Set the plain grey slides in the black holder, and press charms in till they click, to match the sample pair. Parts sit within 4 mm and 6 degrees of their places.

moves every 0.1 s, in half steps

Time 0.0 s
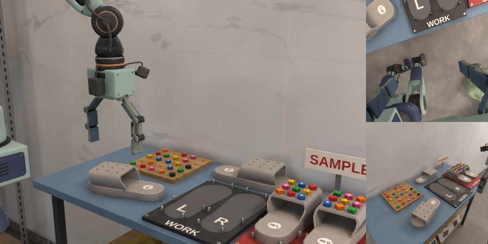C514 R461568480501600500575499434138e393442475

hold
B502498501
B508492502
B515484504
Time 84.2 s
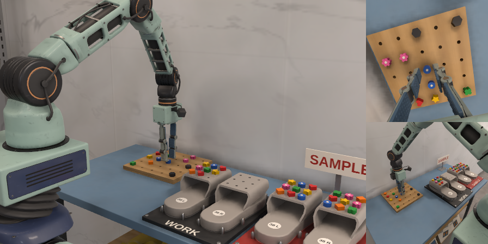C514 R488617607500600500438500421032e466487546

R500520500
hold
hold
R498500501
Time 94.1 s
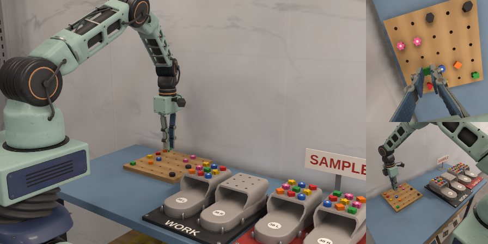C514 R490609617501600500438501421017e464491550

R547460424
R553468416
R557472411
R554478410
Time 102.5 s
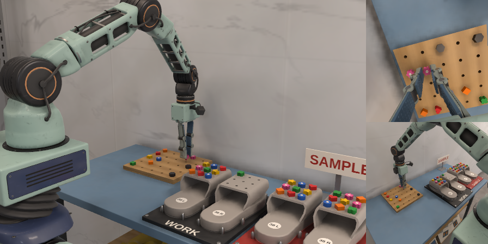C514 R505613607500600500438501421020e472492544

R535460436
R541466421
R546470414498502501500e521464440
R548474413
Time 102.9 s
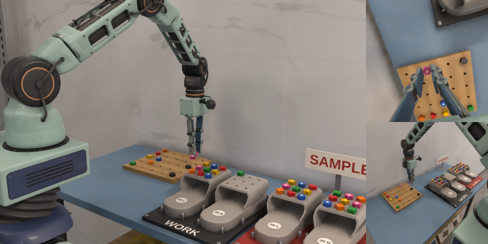C514 R513605591501600501438501422020e475483532

R547478411
R545478412
R547478411498500501500
R547482411
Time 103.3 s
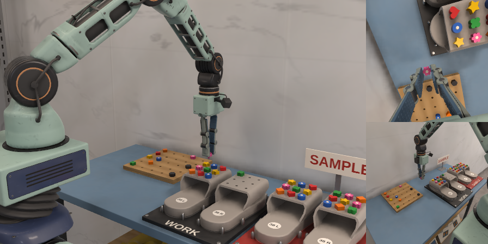C514 R524601572500600500438501422020e478477520

R548484413e515488442
R549484411
R548484410
R547486411
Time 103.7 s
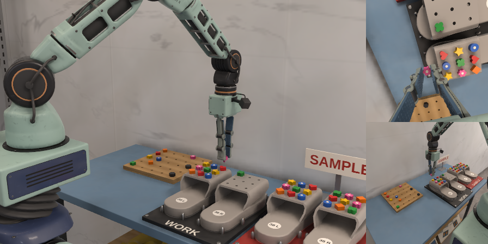C514 R534597553500600500438500422020e480474507

R547488411
R548490413
R543492419
R536494433e511506460
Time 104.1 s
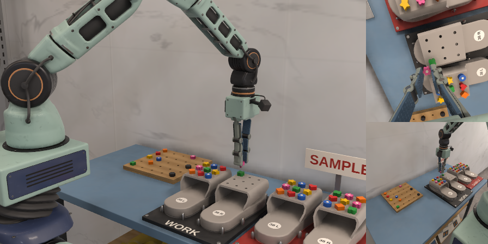C514 R544595534500600500438500422020e482474498

R525498451
R516502469
R507504487
hold
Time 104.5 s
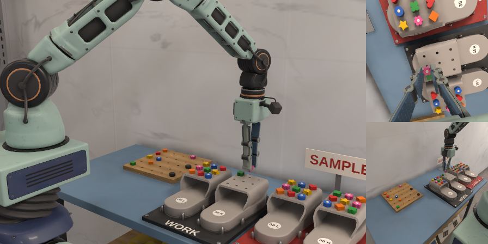C514 R548595527500600500438500422020e484475493

R500500500
hold
hold
hold
R500512500
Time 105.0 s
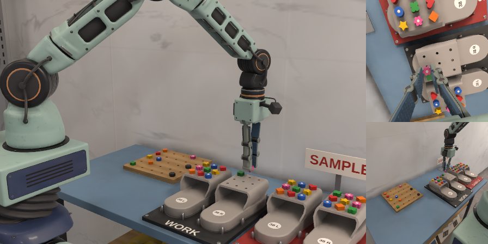C514 R548595527500600500438500422020e484475493

R500522500500502500500
R501524502
R501520502
R500518500
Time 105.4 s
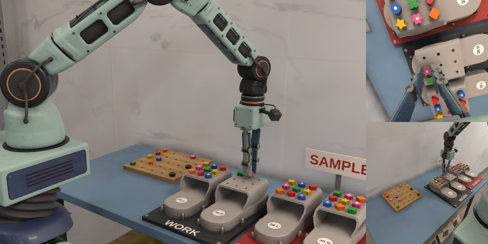C514 R548600527500600500437500422020e486477494

R499520498
R500518500
R500518500
R500518500
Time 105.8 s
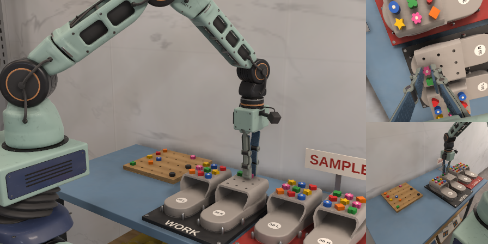C514 R548601527501600500437500422020e486478494

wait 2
R500510500
R500502500501500502510
R500500500501500502506
hold
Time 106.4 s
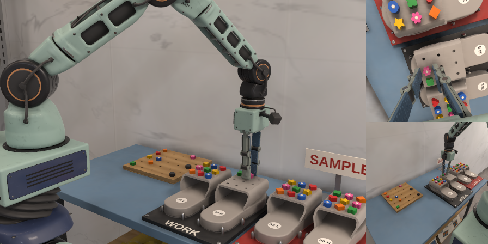C514 R548601527500600500437500422026e486478494

hold
R500496500
R498484501
R495470507500500500507
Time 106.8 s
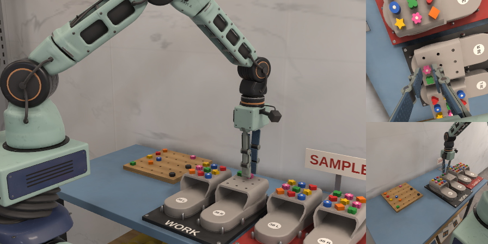C514 R548599527500600500437500422026e486477494

R477466526
R455472546
R437482566e471470528
R430492572e472474533
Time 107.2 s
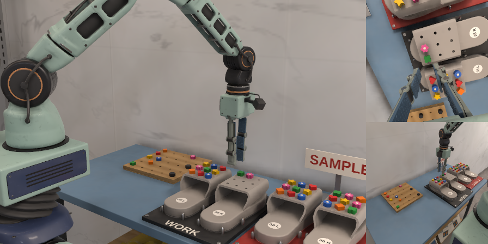C514 R537594538500600500437500422033e480471498

R427500575e475480539
R427506575500498500500e476486540
R429510575e478492543
R428512576e480496545
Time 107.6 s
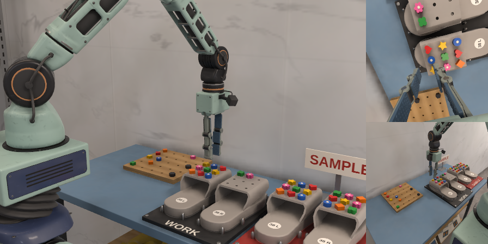C514 R522595554500600500438500422033e474467507

R428514576e481498546
R428514573e481500546
R428516573e482504548
R429518575500500500500e481508549
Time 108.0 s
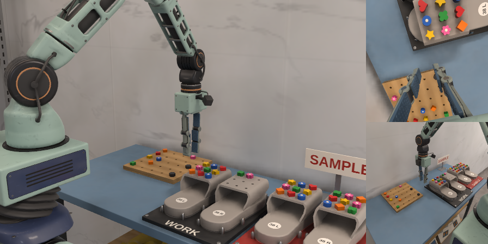C514 R506598571500600500438500422033e470467517

R429520575e480512552
R428522573e479514553
R429522575e479516553
R431524574
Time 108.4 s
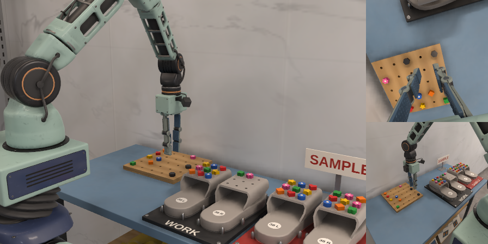C514 R490603587500600500438500422033e465470529

R430528572
R431528571
R441528563
R450530553502498499500
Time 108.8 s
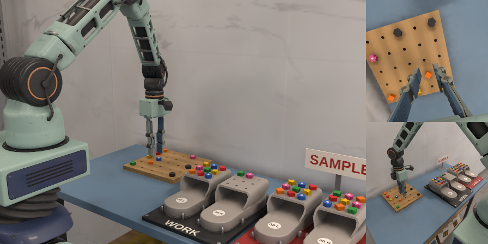C514 R476609601500600499438500422033e460476541

R468526534
R481520521
R492512509
hold
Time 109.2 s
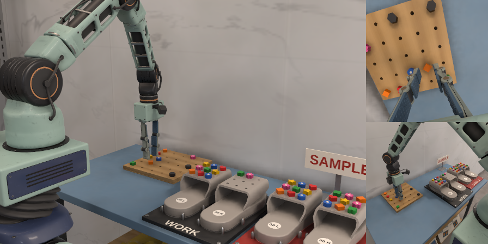C514 R472613605500600500438500421033e457480547

hold
hold
R500514500
R499526498e511518507
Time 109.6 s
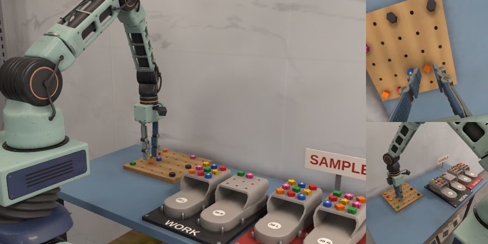C514 R472615605500600500438500421033e457480547

R499526498
R500518500
R500510500
hold
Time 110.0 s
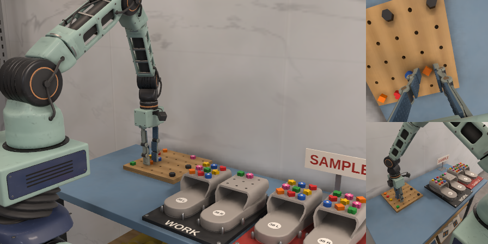C514 R472619605500600500438500421033e459483548

R500500500
R500500500500500500479
hold
R500500500
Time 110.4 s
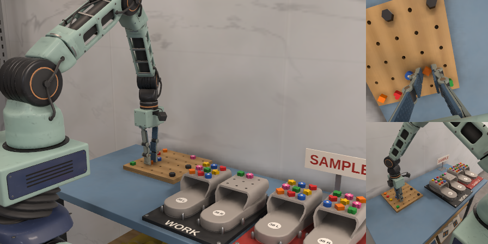C514 R472619605500600500438500421023e459483548

hold
R500496500
R500484500
R502470499
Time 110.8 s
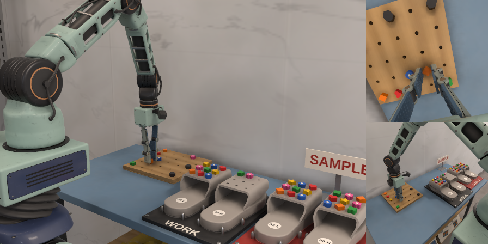C514 R472616605500600500438501421022e459482548

R511454488
R524446473498500501500
R543446455
R559452439
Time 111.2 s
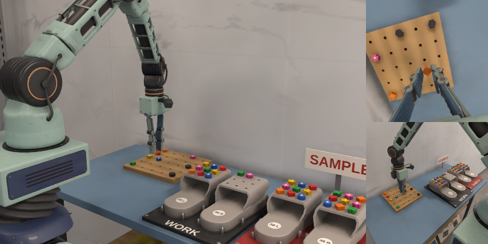C514 R479605598500600500438500421022e459474540

R567462430
R569468429e529476441
R572472427
R572476427
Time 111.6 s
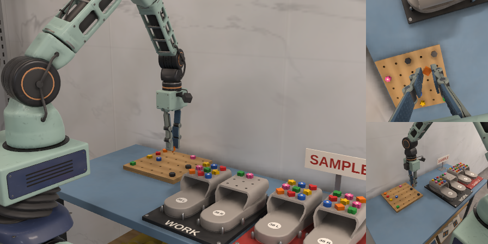C514 R493599584500600500438500421022e465468527

R572480427
R572484427
R573484425500502500500
R573486425e525498449
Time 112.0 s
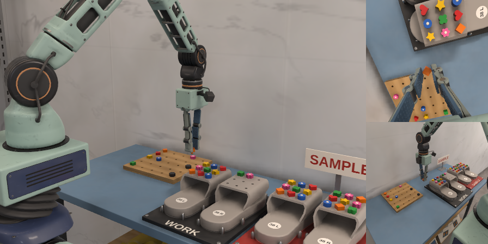C514 R511594566500600500438500422022e469466516

R575488424
R573490425
R573492425
R573492425
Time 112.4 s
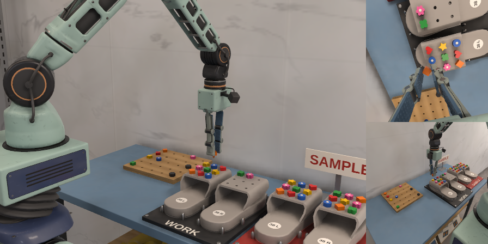C514 R527592550500600500438500422022e474467506

R575494424
R573496425e530520458
R573500425
R572502427
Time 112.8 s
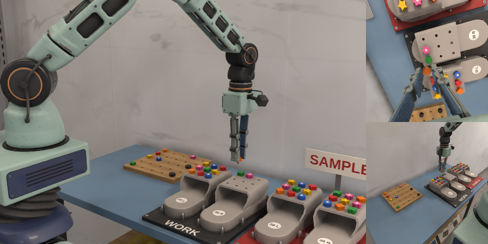C514 R543592533500600500438500422022e480471497

R564506433
R553510445
R538512464
R524514478
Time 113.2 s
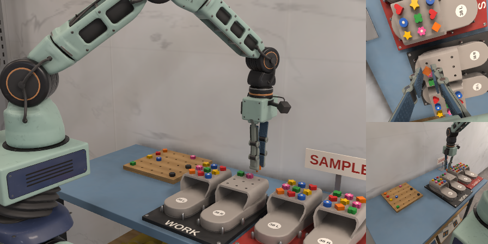C514 R553594523500600500438500422022e485476492

R510510490
hold
hold
hold
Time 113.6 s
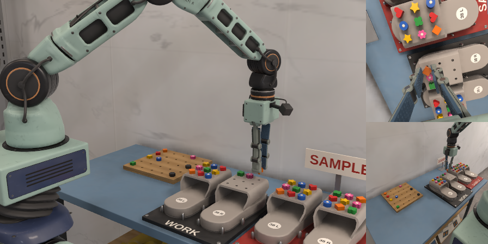C514 R554595522501600500438501422022e486477492

R500512500
R498522501
R500524503
R501520502
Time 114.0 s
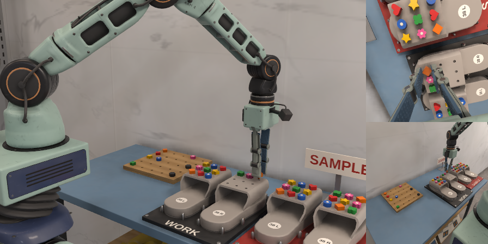C514 R554599522501600500438500422022e487479492

R500520500
R500520500
R500518500
R500518500
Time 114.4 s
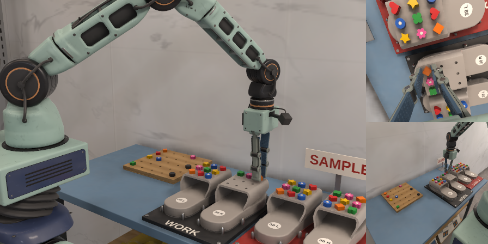C514 R554601522501600500438501422022e488480493

R500520500
hold
hold
R500510500
R500502500500500503510e501504492
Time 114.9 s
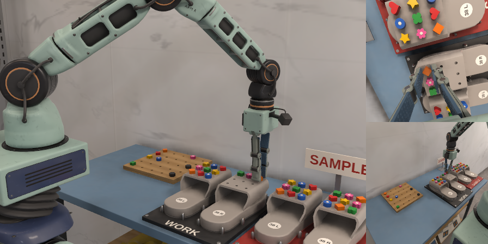C514 R554601522501600500438501422022e488480493

R500500500500500503506
hold
hold
hold
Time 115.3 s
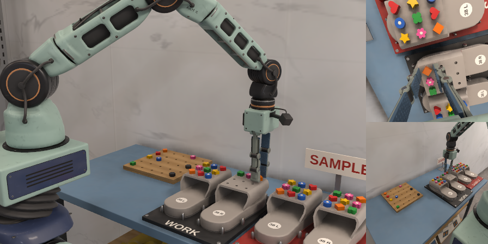C514 R554601522500600500438500422032e489481492

R500500500
hold
hold
R500498500
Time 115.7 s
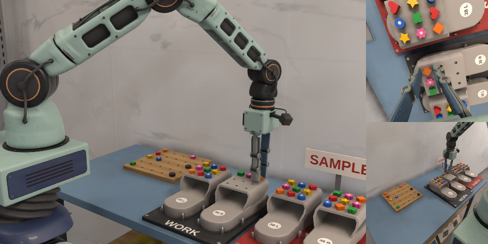C514 R554601522500600500438500422028e489481492

R500484503
R495470509500500500504
R478466530
R461472554
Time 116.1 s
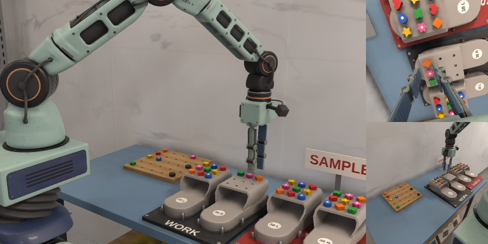C514 R552596525500600500438500422032e486478493

R448482573
R442492580500500500500
R440498585e480484539
R440502585e483490539
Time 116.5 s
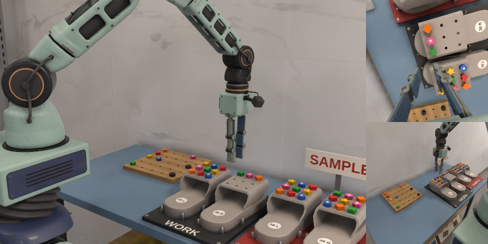C514 R538594544500600500438500422032e481473501

R443504585e484494544
R439508587e482496548
R440510585e482500548
R438510586500500500500e482502548
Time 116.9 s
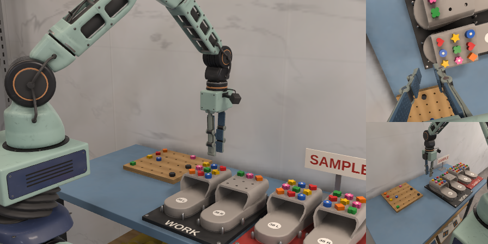C514 R525595563500600500438500422032e477472512

R438512586e483506549
R439514587e485510551
R441514583
R441514583
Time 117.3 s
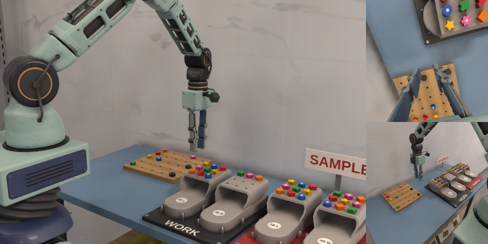C514 R512598581500600500438500422032e473474523

R441516583
R441518583
R441518586502498499500
R440518585e480528552
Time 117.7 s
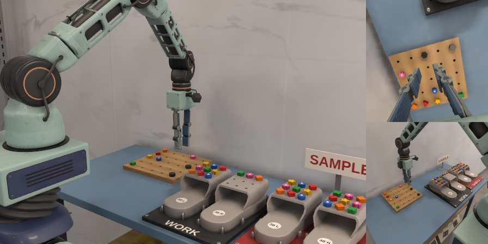C514 R499602600500600500438500421032e468478535

R440520585
R441522583
R441524583
R443526582
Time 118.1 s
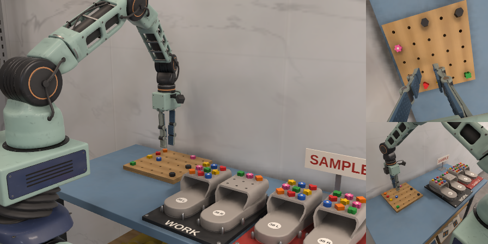C514 R486607618500600500438500421032e463486548

R448526573
R458526560
R473522540
R485518523
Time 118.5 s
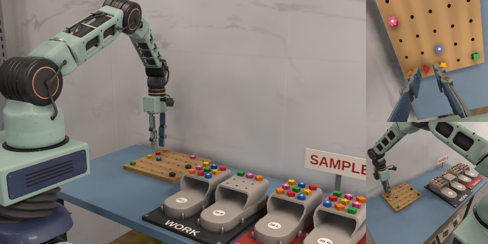C514 R478612629500600499438500421032e458495557

R493512511
hold
hold
hold
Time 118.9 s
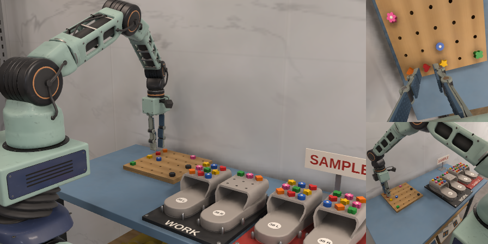C514 R477613630500600500438500421032e457497558

R502512499
R502526499e510516502
R500528500
R500518500
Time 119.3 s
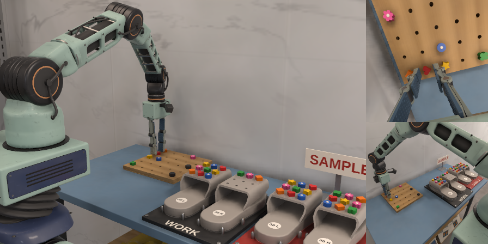C514 R477618630500600500438500421032e458499558

R499510498
hold
hold
R500500500500500500476
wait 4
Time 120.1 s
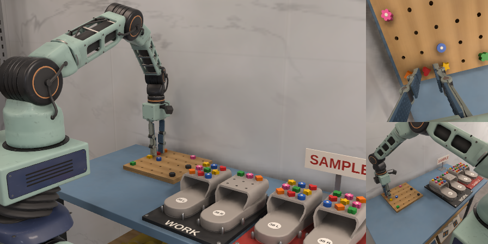C514 R477619630500600500438500421032e458500559

hold
hold
hold
hold
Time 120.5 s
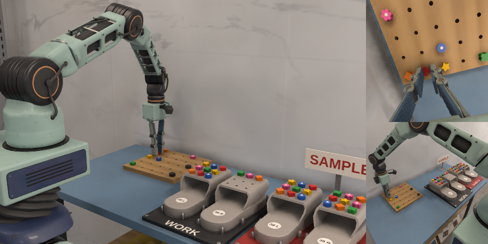C514 R477619630500600500438500421018e458500559

hold
R500496500
R500484500
R502470496
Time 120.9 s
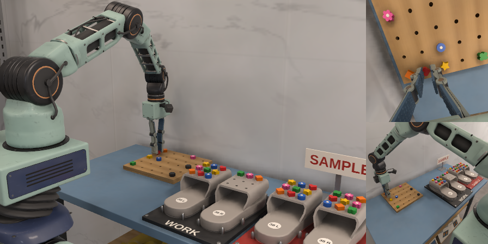C514 R477616630500600500438500421018e458499558

R511458481
R523450461
R537452437
R546458417
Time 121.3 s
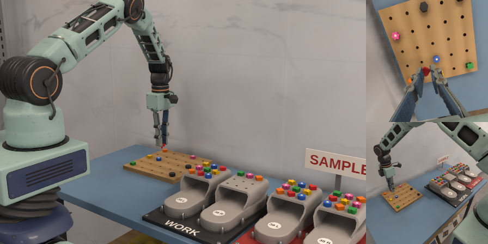C514 R483606619500600501438501421018e460488551

R549466411e528448436
R552470409
R551476407
R551478407
